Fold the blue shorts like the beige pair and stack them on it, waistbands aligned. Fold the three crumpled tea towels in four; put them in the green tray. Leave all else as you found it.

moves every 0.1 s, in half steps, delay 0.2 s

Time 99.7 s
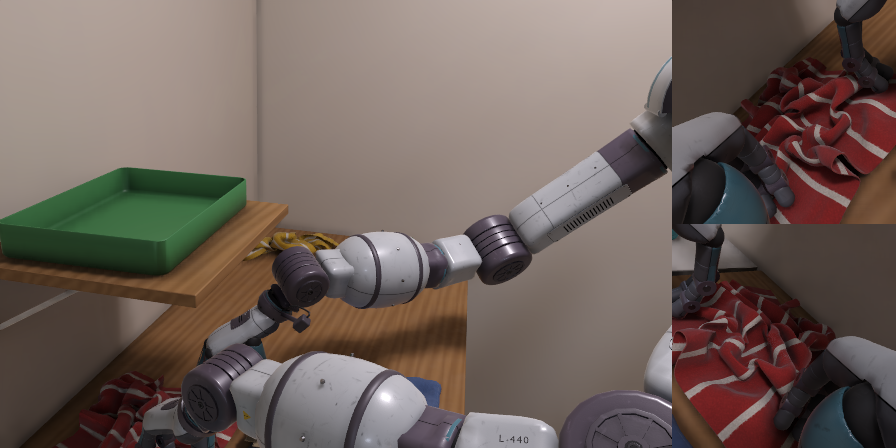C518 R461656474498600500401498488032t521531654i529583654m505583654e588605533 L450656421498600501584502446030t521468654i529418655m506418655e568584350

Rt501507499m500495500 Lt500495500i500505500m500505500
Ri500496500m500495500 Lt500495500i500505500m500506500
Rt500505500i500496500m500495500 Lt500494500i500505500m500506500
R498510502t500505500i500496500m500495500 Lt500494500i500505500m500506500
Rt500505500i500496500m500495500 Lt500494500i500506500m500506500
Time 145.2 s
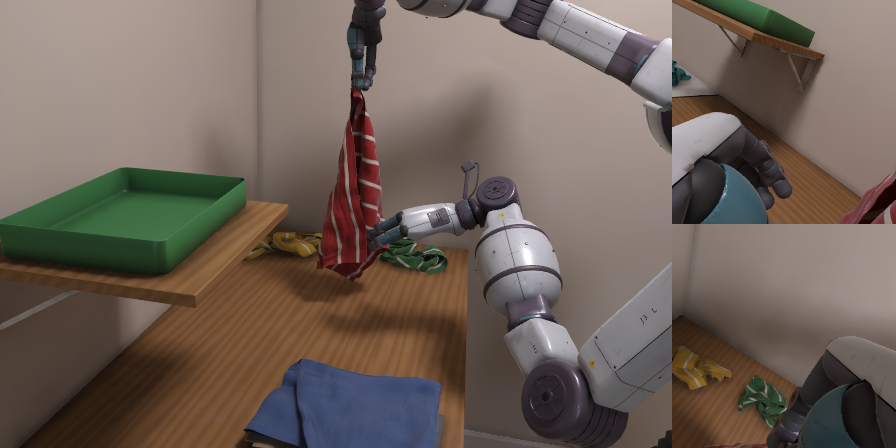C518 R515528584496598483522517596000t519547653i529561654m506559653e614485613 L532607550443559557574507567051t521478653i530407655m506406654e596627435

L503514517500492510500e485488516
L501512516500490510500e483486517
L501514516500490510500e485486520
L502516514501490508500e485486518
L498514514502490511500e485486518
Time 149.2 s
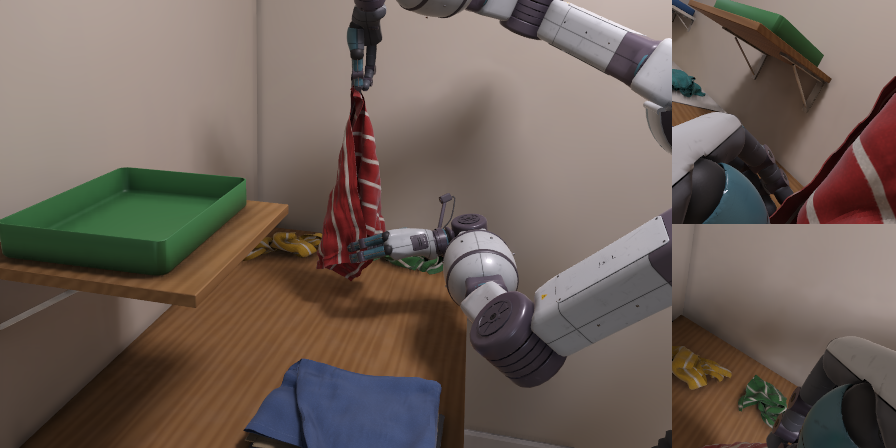C518 R515528584496598483522518596000t519547653i529561654m506559653e614485613 L519621565421542544556520580033t522470653i530417655m506418654e577610451

Lt500496500i500505500m500505500
Lt500496500i500505500m500505500
Lt500496500i500505500m500505500
Lt500496500i500505500m500505500
Lt499495500i500505500m500505500
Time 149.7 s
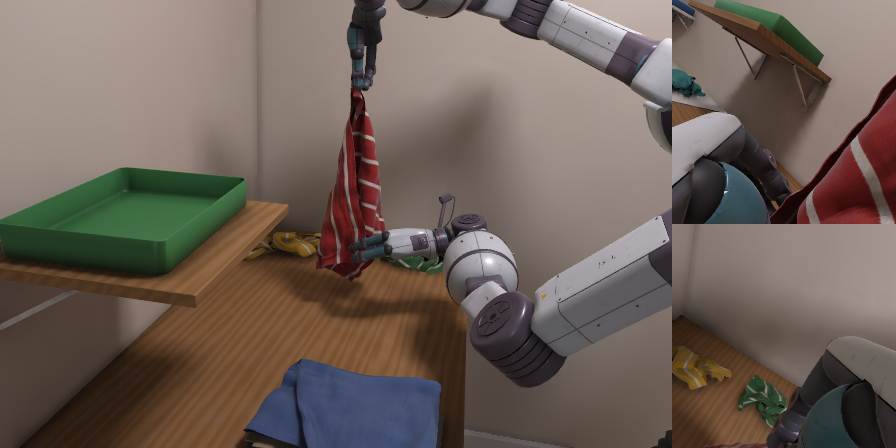C518 R515528584496598483522518596000t519547653i529561654m506559653e614485613 L519621565421542544556520580019t522465653i530425655m506425655e577609451

Lt499495500i500506500m500505500
Lt500495500i500506500m500505500
Lt500495500i500506500m500505500
Lt500495500i500506499m500505500
Lt500495500i500506499m500505500
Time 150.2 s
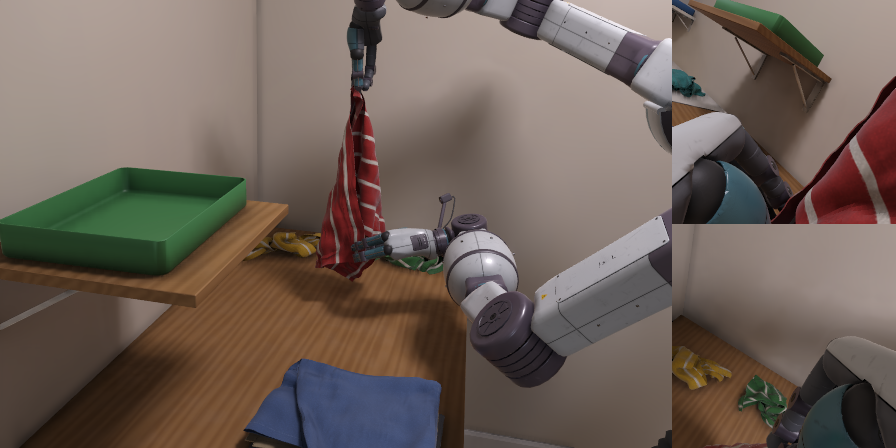C518 R515528584496598483522518596000t519547653i529561654m506559653e614485613 L519621565421542544556520580004t521458653i530433655m506433655e577610451

Lt500495500m500504500
Lt500494499
Lt500496499
Lt501491497i500507497m500504498
Lt502485495i499511496m500505497
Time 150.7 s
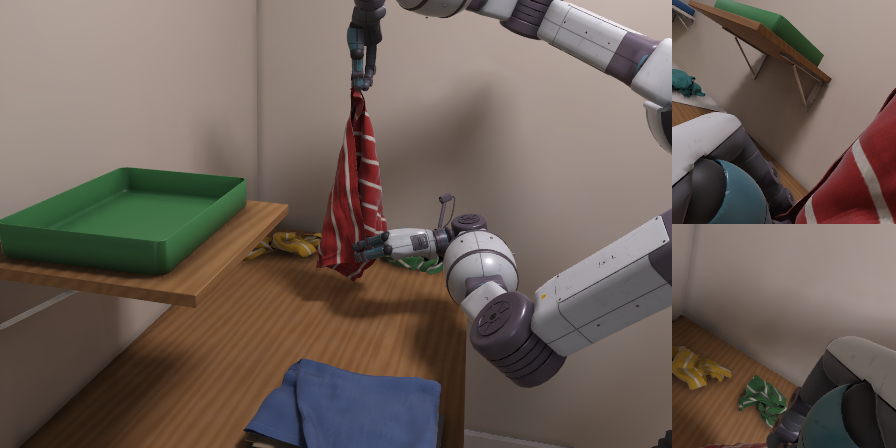C518 R515528584496598483522518596000t519547653i529561654m506559653e614485613 L519621565421542544556520580000t521455654i530437655m506438655e577609451

Lt502482494i499512495m501506496
Lm501505497
hold
hold
hold
hold
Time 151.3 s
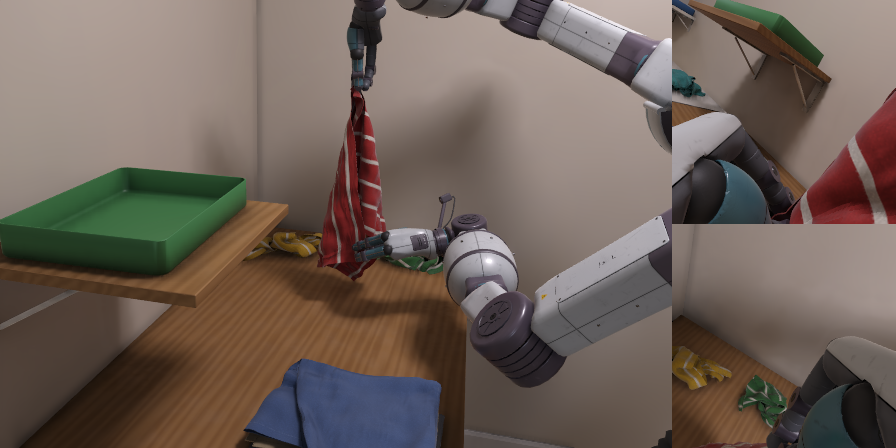C518 R515528584496598483522518596000t519547653i529561654m506559653e614485613 L519621565421542544556520580000t521454653i530438655m506439654e577609451

hold
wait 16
R502498502500498500500e508486499 L501498496
R501496504500494500500e514480500 L499494492498502500500
R503492505502490500500 L498490488494504499500
R505496507502486502500 L499488484494506499500
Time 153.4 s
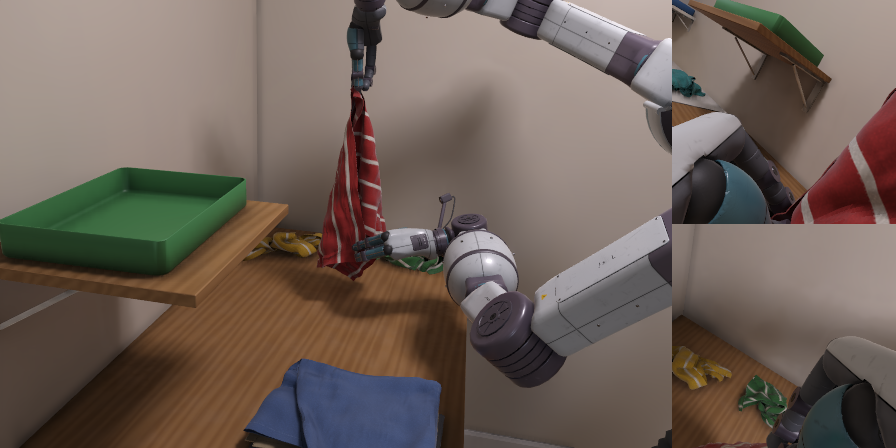C518 R515528584496598483521518596000t519547653i529561654m506559653e614484613 L519621565421542544556520580000t521454653i530438655m506439654e577610451

R507494509501484504500 L499484482494506499500
R508492513501482504500 L499484480492506499500
R508492513501478504500 L500480478490506498500e491502468
R508492513502476502500 L498476473488508498500e500512465
R510492514503474505500 L497474469488510498500e495508459
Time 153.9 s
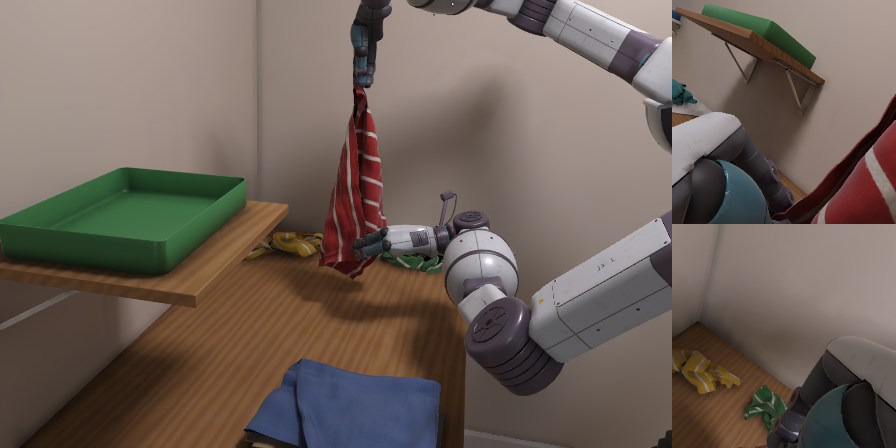C518 R516527586496599484508517598000t519547653i529561654m506559653e619483615 L519618561424546546560524576000t521454653i530438655m506439654e574609445

R510494514503470505500 L495472467488510498500e481498456
R511494516503468507500 L494468464486510498500e471486455
R511500518503466507500 L498470463484510497500
R511500518503466507500 L498466465484512497500
R513500516501466504500 L496468465484512497500
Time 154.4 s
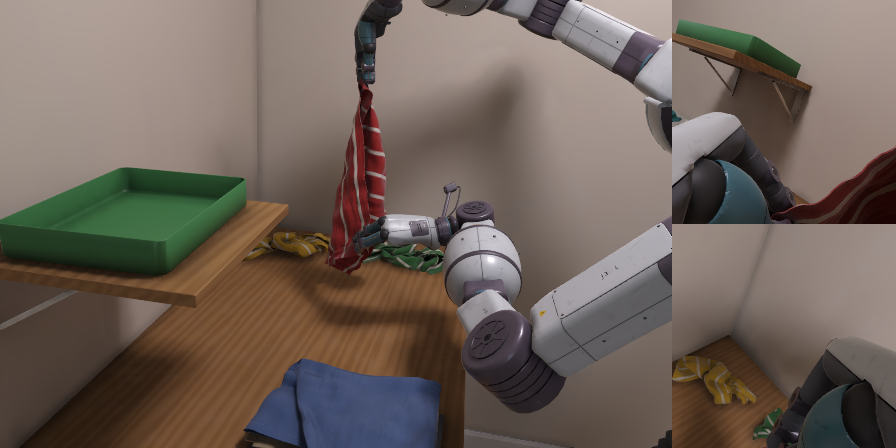C518 R519525590496599485482514597000t518547653i529561654m506559653e628485621 L518611552429553546567531568000t520453653i530438655m506439654e570609434

R514500514501466506500 L496466465484512497500e471478457
R512502514503466507500 L496466465486512498500e470474459
R512502514503466507500 L495466467486510498500e472474461
R510502514503466507500 L497470467485510495500e474476463
R512506514503466507500 L497468469485512495500
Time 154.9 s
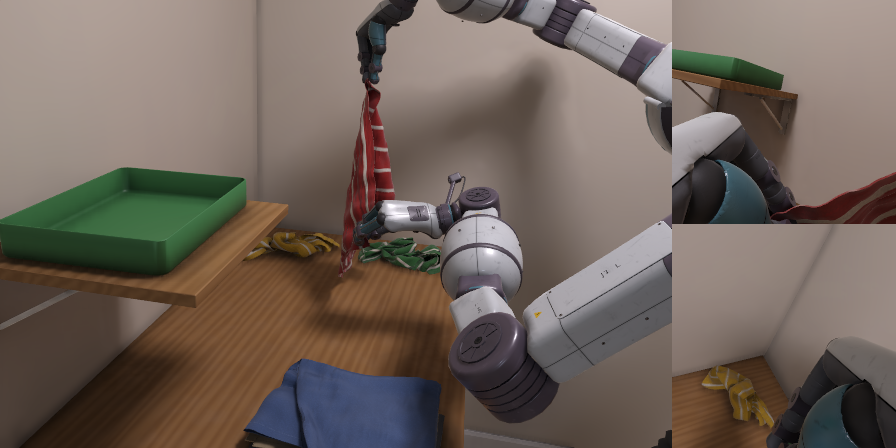C518 R522525594496599487452510587000t518548653i529561654m506559653e640491627 L518602543435561546574538555000t520453653i530438655m506439654e563604423

R512510512503466507500e544520516 L497470469484512497500
R512512510501466506500 L497470469484512497500
R512514510501466506500 L497470471484512497500
R512518510503466505500 L497472471484512497500
R511520510503466505500 L496472473486512498500e477470468
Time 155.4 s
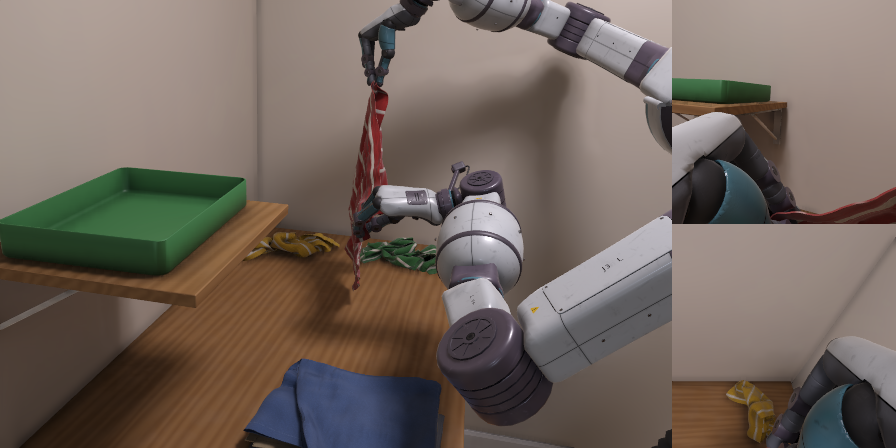C518 R525527597494599488427504568000t518548653i529560654m506559653e651496631 L518594535442569543581542541000t520453653i530438655m506439654e556597413

R511520510501466506500 L496474473487510496500e477468468
R511524508501466506500 L498476473485510495500
R513524506503466507500 L498474475484512497500
R513528506503466507500 L498476475484512497500
R511530506501466506500 L498476475485512495500
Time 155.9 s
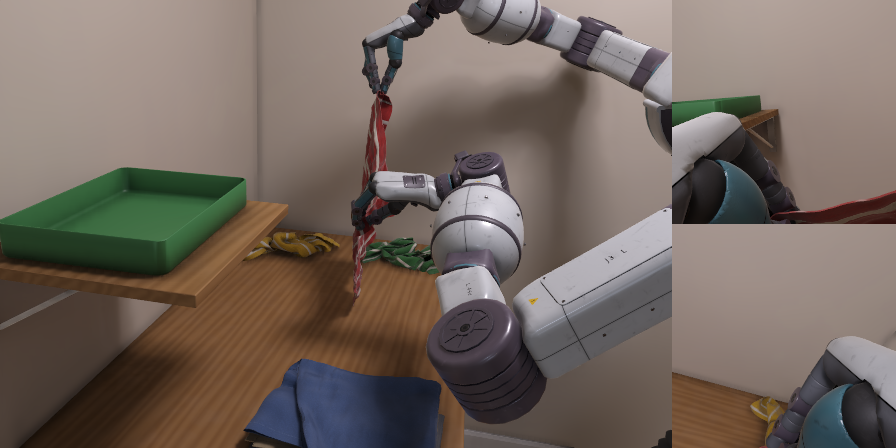C518 R528532600493599489409498542000t518548653i529560654m506559653e661504634 L517587527448576539585544527000t520453653i530438655m506439654e551590404

R511530504501466504500 L498478475485512495500
R511534504503466505500 L498480477484512497500
R512534502503466507500 L499480480484512497500e484466475
R511536504501466506500 L499480480485512495500e486464477
R512538502501466504500 L499480480487510496500e488468478
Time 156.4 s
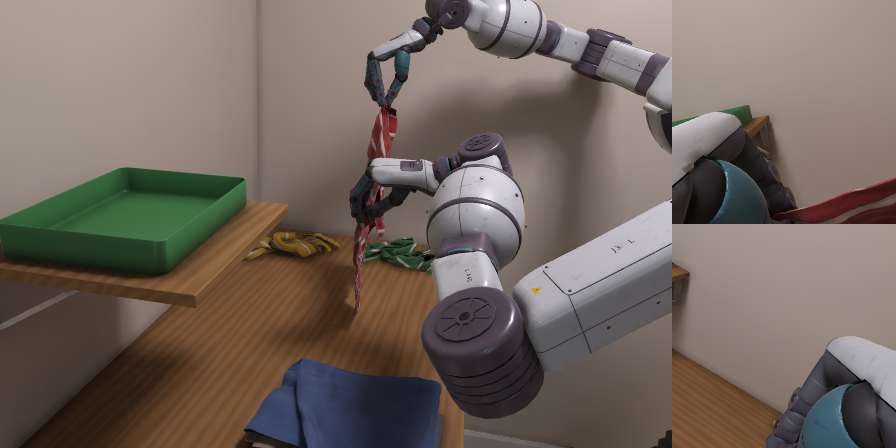C518 R531539601492599490401493515000t518548653i529559654m506559653e669510635 L517582521454582533589545512000t520453653i530438655m506439654e547582397

R512542502503466505500 L499484482486510498500e488468478
R512544500503466505500 L499484482484512497500e482454477
R511540498501466506500 L499482484485512495500e481452479
R511542496501466506500 L499482484485512495500e487460482
R509542495503466505500 L500484486485512495500e490470484
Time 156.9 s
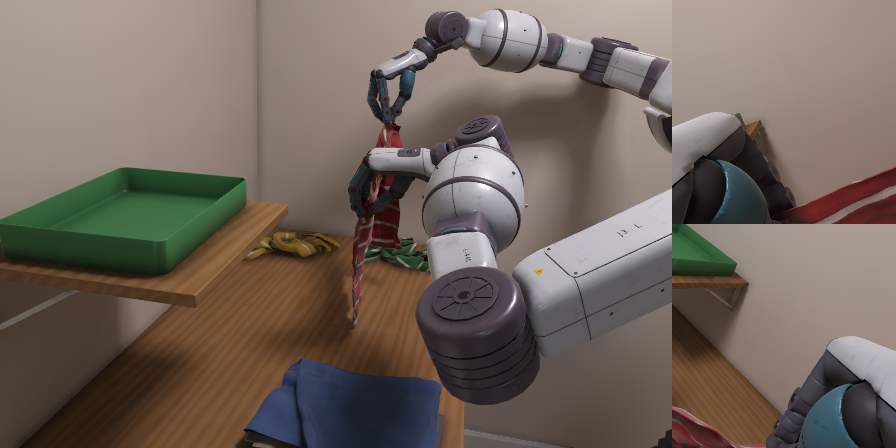C518 R534550601490599490403488480000t518548653i529559654m506559653e675515635 L517577515460588525590543496000t520453653i530438655m506439654e543572391

R509540495503468505500 L502484488486510498500e492474488
R509538493501470504500 L500486488488510498500e491476490
R509536495501474504500 L500490490489508496500e493478491
R507532497502476502500 L499490492490508496500
R507528497502480502500 L501488494492506499500
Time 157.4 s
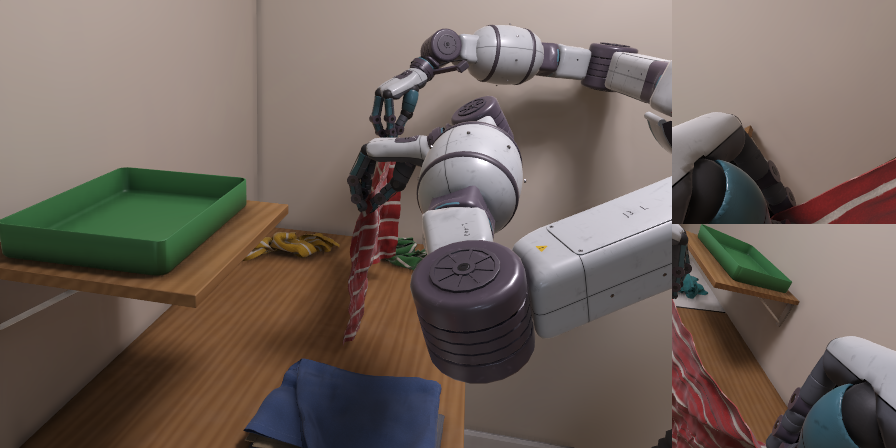C518 R536561600488599489414484452000t518548653i529559654m506559653e675517636 L517573511464592517590539481000t520453653i530438655m506439654e540564387

R507528497502484502500 L501496494492506499500
R505520497502486502500 L501494496492506499500
R502514498500488500500
R502512498500490500500 L500496498496502499500
R502508498
